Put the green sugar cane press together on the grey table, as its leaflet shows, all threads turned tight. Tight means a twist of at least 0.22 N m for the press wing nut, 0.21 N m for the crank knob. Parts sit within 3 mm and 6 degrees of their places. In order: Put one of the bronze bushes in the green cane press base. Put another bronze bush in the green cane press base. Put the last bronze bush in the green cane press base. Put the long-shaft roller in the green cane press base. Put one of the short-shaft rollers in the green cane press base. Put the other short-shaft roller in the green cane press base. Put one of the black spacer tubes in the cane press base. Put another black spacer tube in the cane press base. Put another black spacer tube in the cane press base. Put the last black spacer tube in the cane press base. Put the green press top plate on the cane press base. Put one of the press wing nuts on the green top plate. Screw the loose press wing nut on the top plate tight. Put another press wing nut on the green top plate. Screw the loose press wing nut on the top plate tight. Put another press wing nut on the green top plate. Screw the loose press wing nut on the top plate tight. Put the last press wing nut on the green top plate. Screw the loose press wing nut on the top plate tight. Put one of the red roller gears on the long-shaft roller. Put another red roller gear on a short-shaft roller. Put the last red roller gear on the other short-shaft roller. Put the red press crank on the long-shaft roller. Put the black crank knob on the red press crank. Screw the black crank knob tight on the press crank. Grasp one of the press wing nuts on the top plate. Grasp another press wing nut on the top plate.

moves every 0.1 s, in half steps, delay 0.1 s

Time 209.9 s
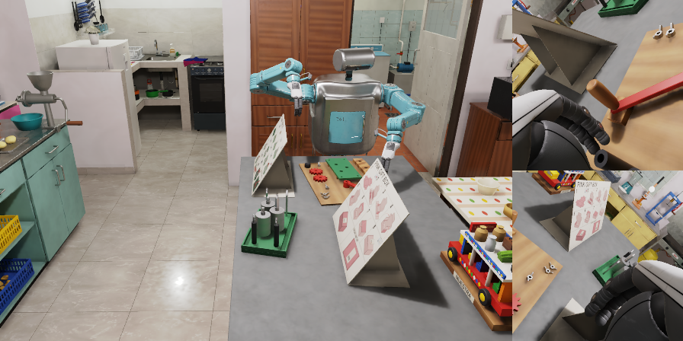C524 R549635719500600500500500400027t515526624i524568626m507568625e504617794 L645691670500600500540500592030t515476625i524431625m507431625e700645749

Li500505500m500505500
Lt500494500i500505500m500506500
Lt500494500i500505500m500506500
Lt500494500i500505500m500506500
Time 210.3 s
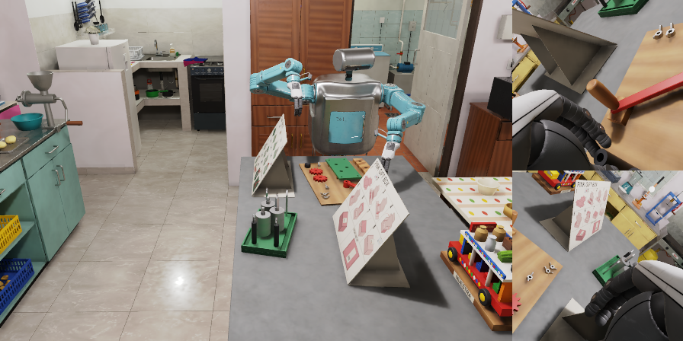C524 R549635719500600500500500400027t515526624i524568626m507568625e504617794 L645691670500600500540500592018t515469625i524436626m507436626e700645749

Lt500494500i500506500m500506500
Lt500499499i500506500m500501499
Lt500496499i500501500m500503499
Lt500491497i499502499m499504498
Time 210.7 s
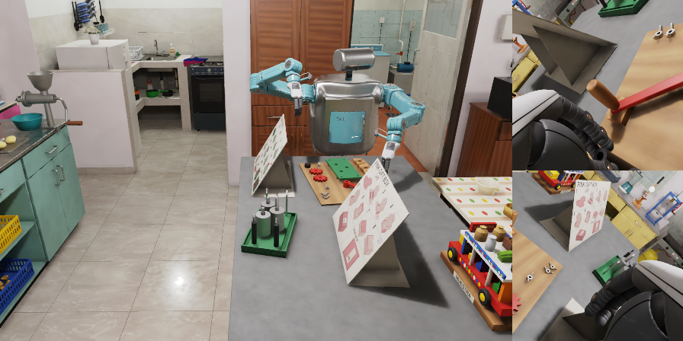C524 R549635719500600500500500400027t515526624i524568626m507568625e504617794 L645691670500600500540500592011t515467626i524441626m507440627e700645749

Lt501487496i499502498m499506498
Lt501489497m499505498
Lt501491498m500505498
L500496500i499504499
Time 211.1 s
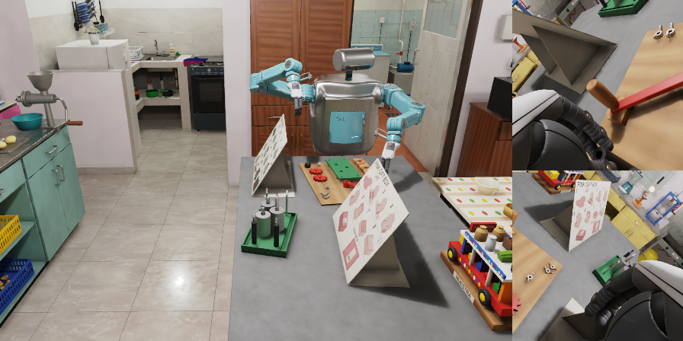C524 R549635719500600500500500400027t515526624i524568626m507568625e504617794 L645691670500600500540500592009t515465625i524440625m506440626e700645749

L500490500
L500480500e504482501
L500472500
L500466500
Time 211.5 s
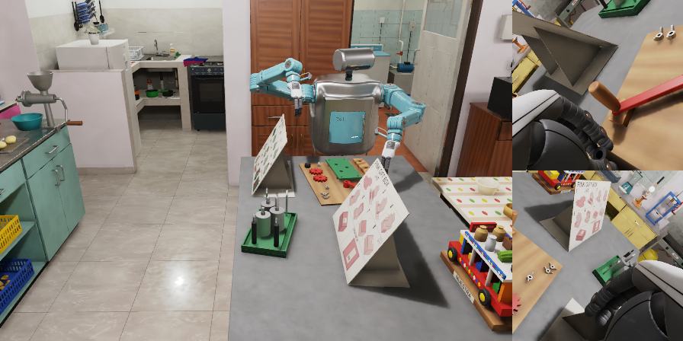C524 R549635719500600500500500400027t515526624i524568626m507568625e504617794 L645689670500600500540500592010t515465625i524440626m506440626e700643749

L500468500t501491497i499505499
L500474500
L500482500
L500490500i499505498m500506498
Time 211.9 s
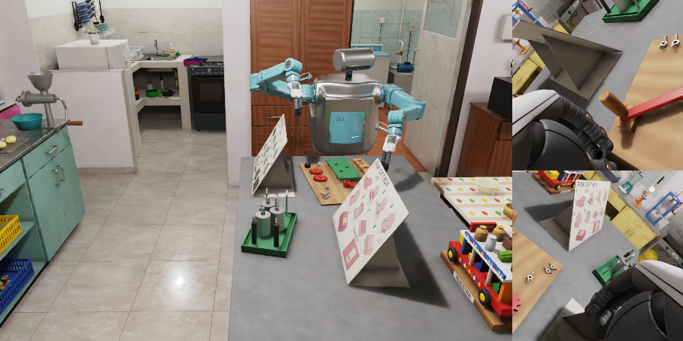C524 R548635719500600500500500400027t515526624i524568626m507568625e504617794 L645683670500600500540500592009t515465625i524441626m506440626e700640748

hold
hold
hold
R500482500t500499500i500501499m500501500 L513492509500498500500
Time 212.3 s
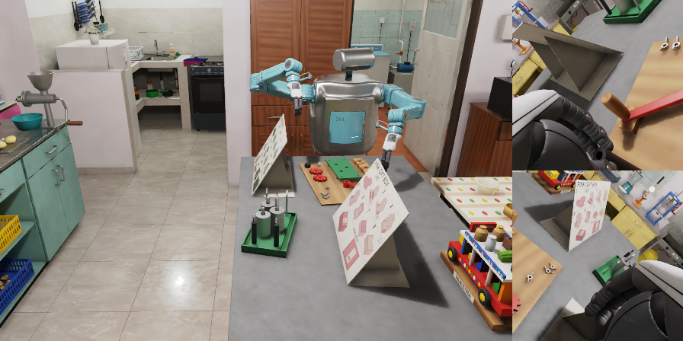C524 R549635719500600500500500400027t515526624i524568626m507568625e504617794 L645681670500600500540500592009t515465625i524441625m507441626e700639748

R500458500 L527482522500496500500
R502434499 L544470531500492500500
R504420499i500501500 L555462541500490500500
R521420492 L566456550500488500500t501489497
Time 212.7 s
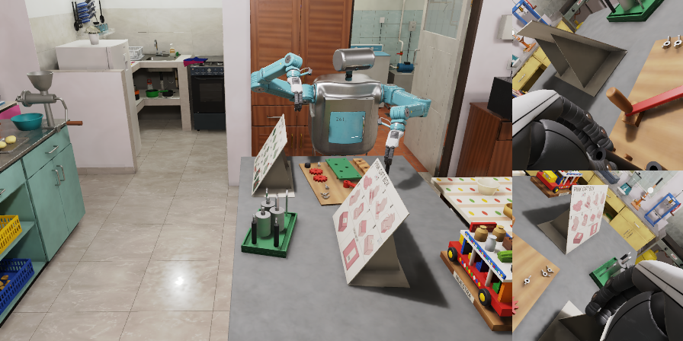C524 R549627719500600500500500400029t515525624i524569625m507569625e506613792 L650678674500600500537500593009t515465625i524441625m507441626e708637750

R545434483500498500500 L576450558500488500500e589472536
R573480470e544462463 L581446559502486499500
R593526462500498500500e542478457 L579446561502486501500
R602550457500496500500e544490450 L579446559502486501500
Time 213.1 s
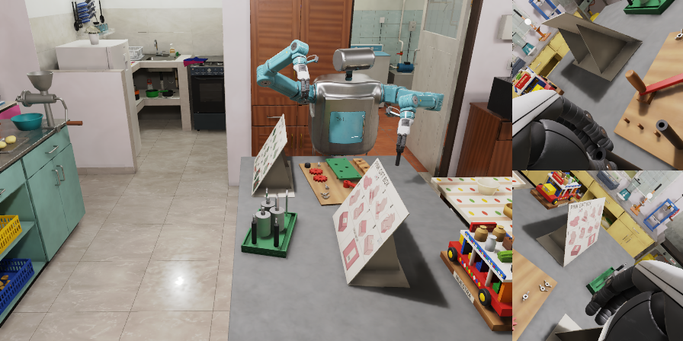C524 R558614716500600500501500400029t515525624i524569625m507569625e514604785 L666667686500600499528501596009t515465625i524441625m507441626e726632757

R604552457e550494447 L581446559502486499500
R604552457500496500500e556496447 L579446561502486499500
R602552457e562500446 L579446561502486499500
R602552457498496501500e567500448 L581446561502486499500
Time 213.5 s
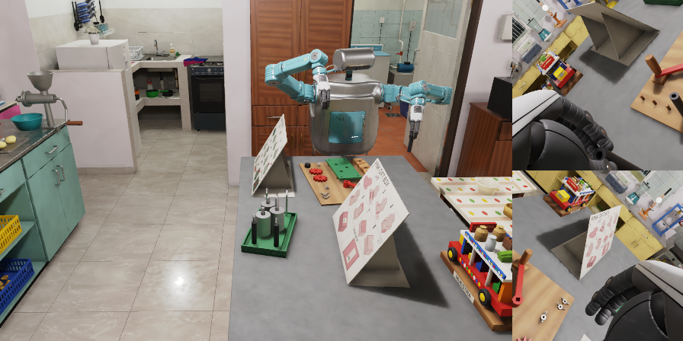C524 R580625706500600501504501400029t515525624i524569625m507569625e526602774 L683656699499600499518501598009t515465625i524441625m507441626e741628769

R603550459498496499500 L581444559502486499500
R603550459499496498500 L579446559502486499500
R602550457 L574448556502488499500
R602550457500496500500 L563458547502490499500
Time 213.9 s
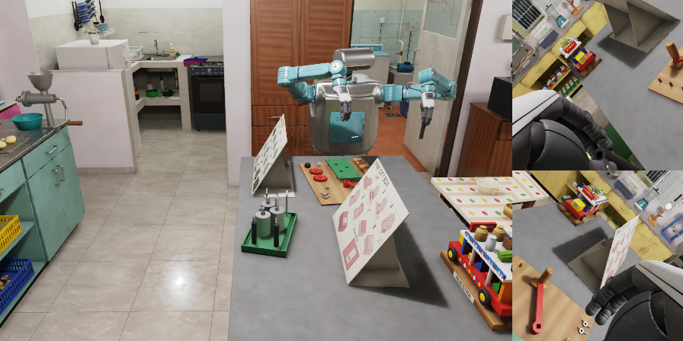C524 R603636697500600501507501400029t515525624i524569625m507569625e542603762 L700644712500600499507501600009t515465625i524441625m507441626e752625781

R602550457498496501500e594518466 L550466538502490499500
R602550457498496499500 L534476526
R602550457 L521484515500496500500
R598556458498496499500 L510492508
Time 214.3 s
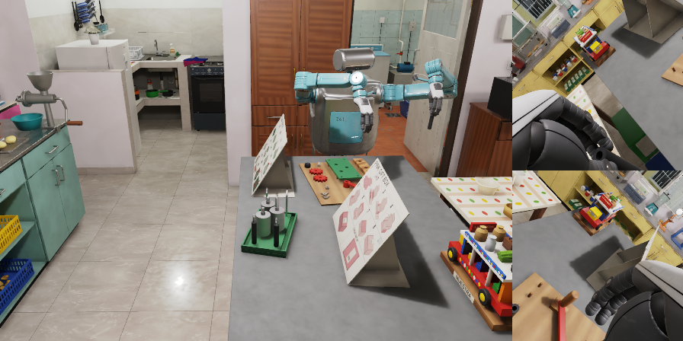C524 R625647688500600501509501400029t515525624i524569625m507569625e563608754 L711636721500600500501500600009t515465625i524441625m507441626e757624789

R589566461
R557586474498498501500e562576485 L500500500502500499500
R524602489
R503596495
